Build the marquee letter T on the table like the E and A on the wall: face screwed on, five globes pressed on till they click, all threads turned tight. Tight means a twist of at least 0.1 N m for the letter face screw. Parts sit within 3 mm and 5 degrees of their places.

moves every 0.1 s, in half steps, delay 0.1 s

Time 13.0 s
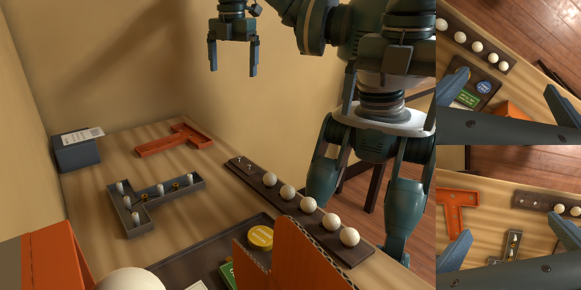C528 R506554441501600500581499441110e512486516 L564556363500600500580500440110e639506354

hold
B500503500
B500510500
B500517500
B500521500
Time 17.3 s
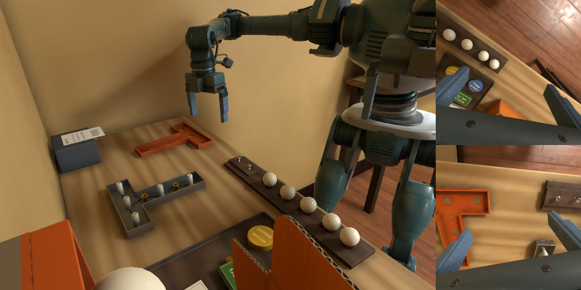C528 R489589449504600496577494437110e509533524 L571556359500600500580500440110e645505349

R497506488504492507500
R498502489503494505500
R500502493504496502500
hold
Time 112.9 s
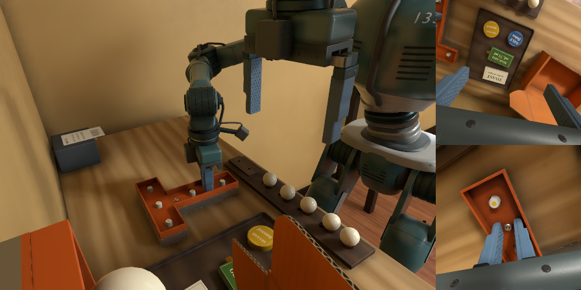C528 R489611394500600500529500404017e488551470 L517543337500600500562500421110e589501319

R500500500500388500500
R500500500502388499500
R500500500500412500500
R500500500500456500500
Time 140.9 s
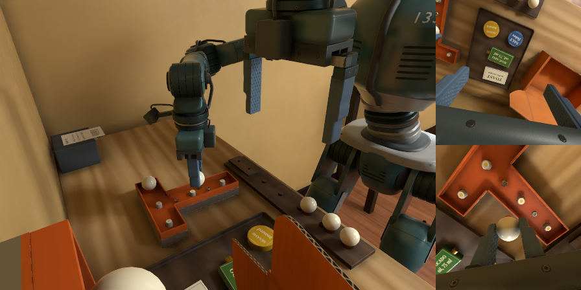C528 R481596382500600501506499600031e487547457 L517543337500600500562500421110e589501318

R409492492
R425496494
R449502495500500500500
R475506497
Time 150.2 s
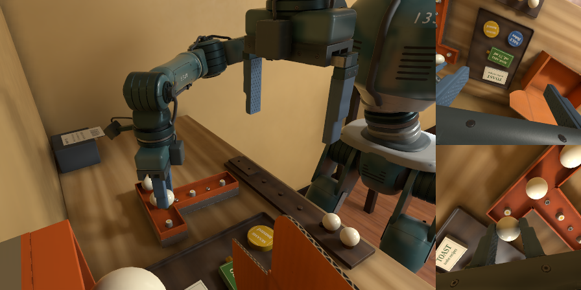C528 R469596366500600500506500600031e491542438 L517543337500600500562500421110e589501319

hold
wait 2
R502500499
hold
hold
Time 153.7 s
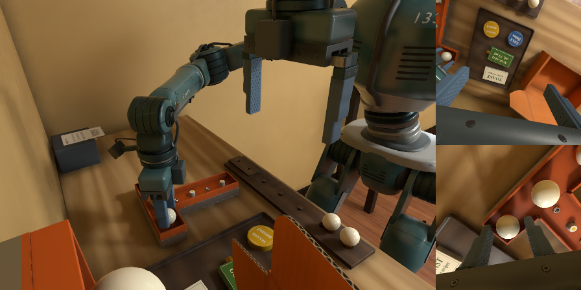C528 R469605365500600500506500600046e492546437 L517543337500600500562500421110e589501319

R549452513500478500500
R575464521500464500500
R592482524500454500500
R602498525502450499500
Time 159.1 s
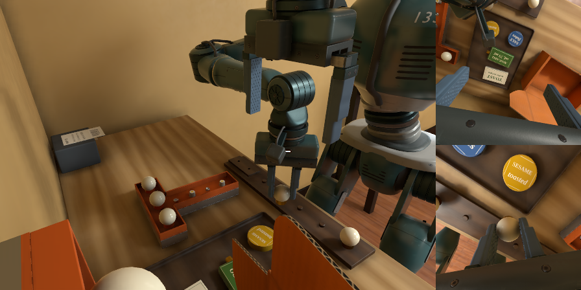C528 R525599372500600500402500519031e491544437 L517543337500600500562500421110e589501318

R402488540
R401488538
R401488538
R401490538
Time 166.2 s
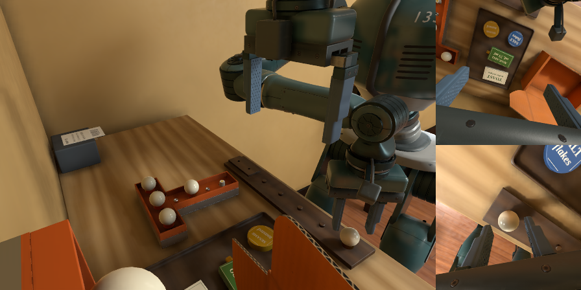C528 R556605351501600500402501519046e509548411 L517543337500600500562500421110e589501318

R500528500
R500516500
hold
hold
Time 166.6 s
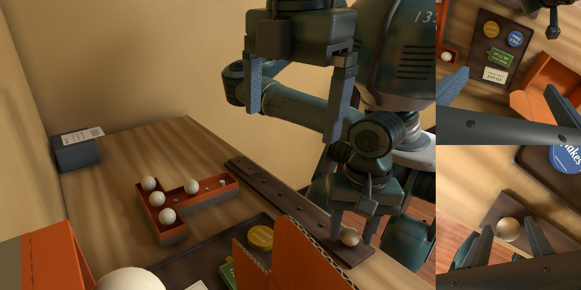C528 R556611351500600501402500519046e510550411 L517543337500600500562500421110e589501318

hold
R500498500500500500460
R500498500500500500460
R500500500500500500460
R500500500500500500465
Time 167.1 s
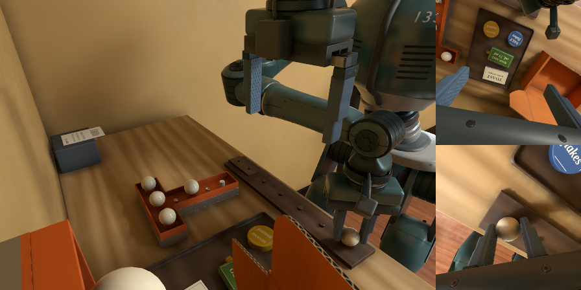C528 R556610351500600501402500519032e510550411 L517543337500600500562500421110e589501318

hold
hold
R500492500
R500476500
R488462510
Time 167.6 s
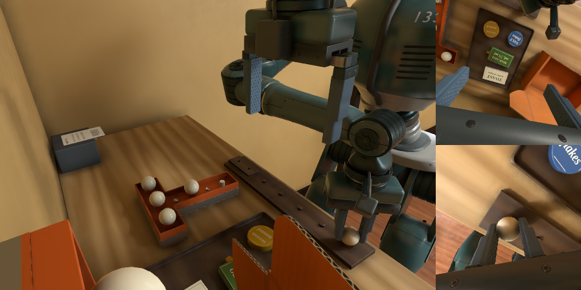C528 R556610351500600501402500519031e510550411 L517543337500600500562500421110e589501318

R465456530
R439460546
R426472559
R420482564500500500500
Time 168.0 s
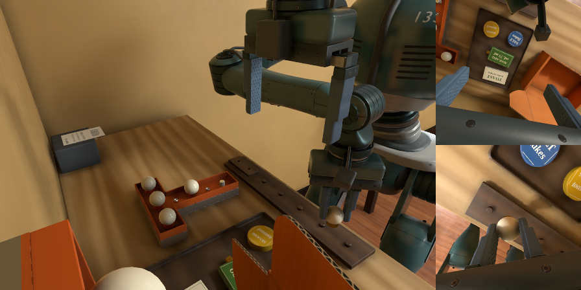C528 R547601358500600500402500519031e504546416 L517543337500600500562500421110e589501318

R419488566
R417490568
R418490565
R418488565
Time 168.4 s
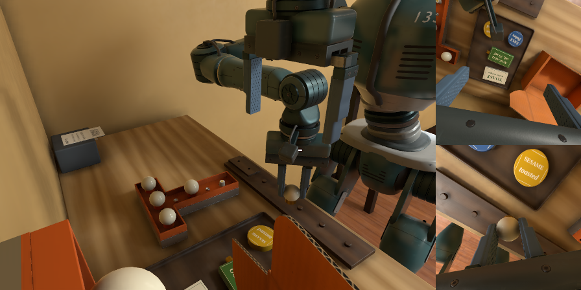C528 R530598372500600500402500519031e492544434 L517543337500600500562500421110e589501318

R420488564
R419490566
R419490566
R421490563
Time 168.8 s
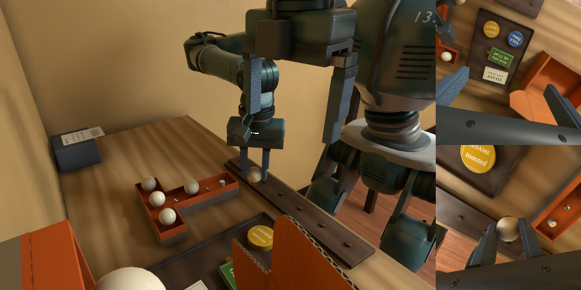C528 R513596386500600500402500519031e487542454 L517543337500600500562500421110e589501318

R426492559
R439498549
R460504533
R478506517
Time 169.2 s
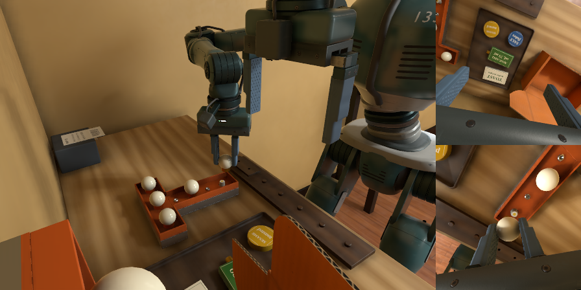C528 R499595397500600500402500519031e486540470 L517543337500600500562500421110e589501318

R492504505500500500500
R498500501
hold
hold
R502516499
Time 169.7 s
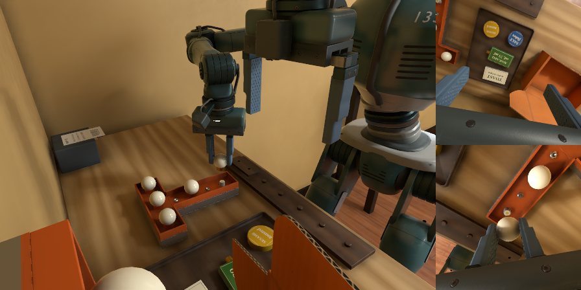C528 R497595399500600500402500519031e486540473 L517543337500600500562500421110e589501318

R502530499
R502540499
R502542499
R502536499
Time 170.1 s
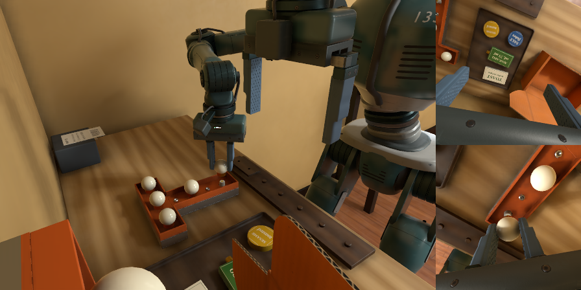C528 R497599398500600500402500519031e486542473 L517543337500600500562500421110e589501318

R500528500
R500526500
R500528500
R500534500
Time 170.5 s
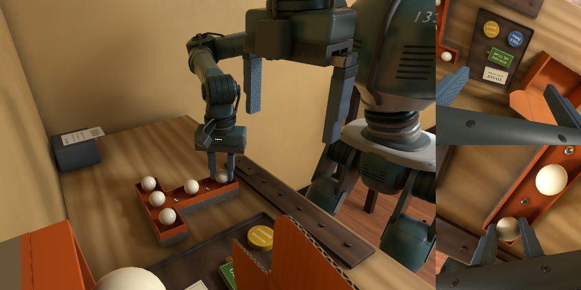C528 R497607398500600500402500519031e487545473 L518543337500600500562500421110e589501318

R500542500
R501544502
R501540502
R501524502
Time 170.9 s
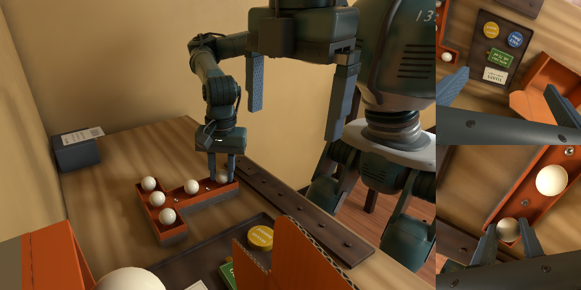C528 R497607398499600499402499519031e487545473 L518543337500600500562500421110e589501318

R501506502
R501498502
R501492502
hold
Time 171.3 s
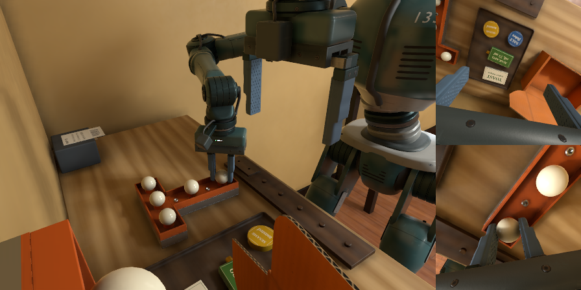C528 R497607398499600499402499519031e487545473 L518544337500600500562500421110e589501318

hold
R500496500
R500496500500500500500
hold
R500498500
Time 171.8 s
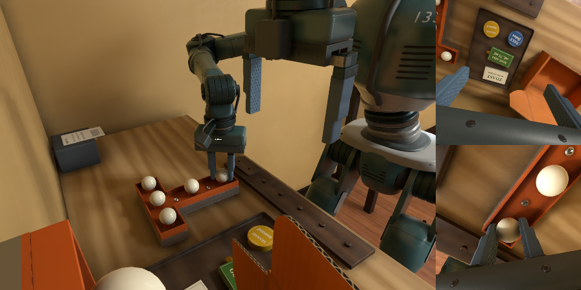C528 R498606398500600500402500519031e487545473 L517543337500600500562500421110e589501318

R500502500
R500506500500500500515
hold
hold
hold
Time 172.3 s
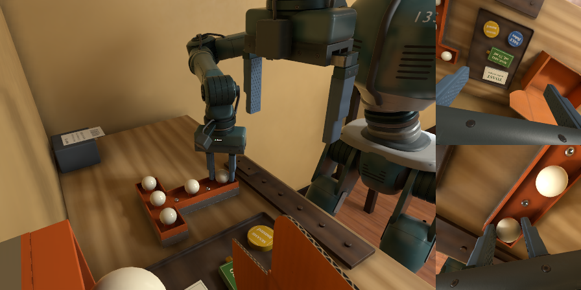C528 R497607398500600500402500519042e487545473 L518543337500600500562500421110e589501318

R500498500
R500484500
R503464501500500500520e496476500
R511440510e496468505
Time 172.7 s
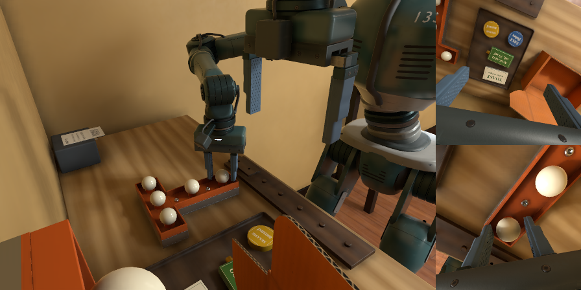C528 R497606398501600500402501519046e487544473 L517543337500600500562500421110e589501318

R522424519
R539420532
R553422542
R558432546
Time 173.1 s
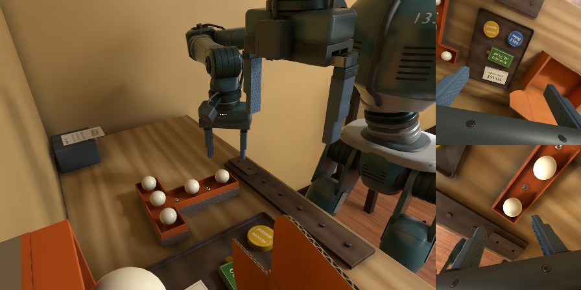C528 R501593401500600500402500519066e486538476 L517543337500600500562500421110e589501319

R554444544
R543460534
R530472524
R515486512
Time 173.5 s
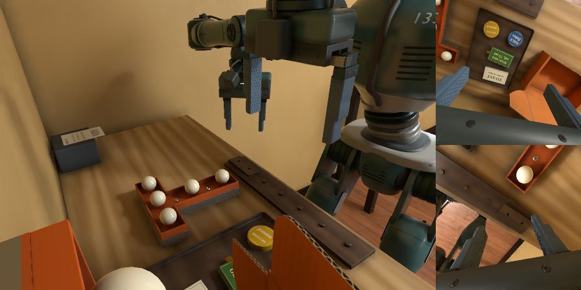C528 R513579411500600500402500519066e487533481 L517543337500600500562500421110e589501319

R505496504500500500500
hold
hold
hold
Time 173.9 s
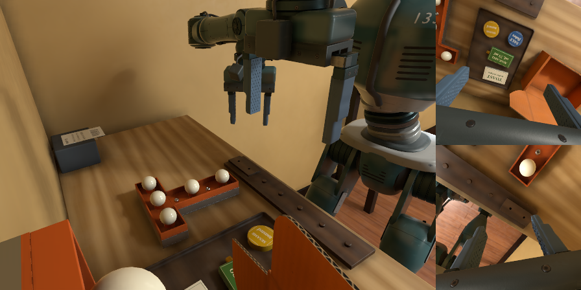C528 R515577412500600500402500519066e487532482 L517543337500600500562500421110e589501319

hold
hold
hold
hold
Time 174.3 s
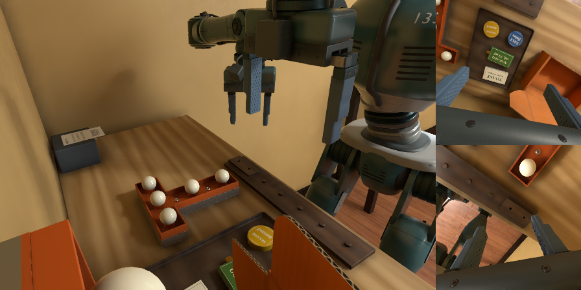C528 R515577412501600500402501519066e487532482 L517543337500600500562500421110e589501319

hold
hold
hold
hold
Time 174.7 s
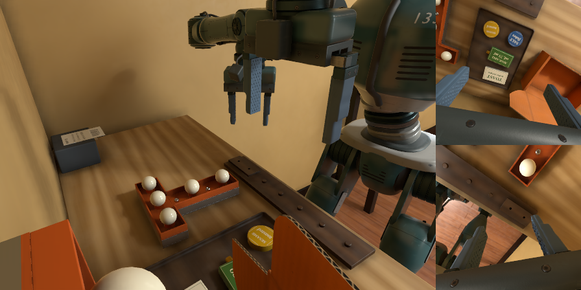C528 R515577412501600500402501519066e487532482 L517543337500600500562500421110e589501319

done
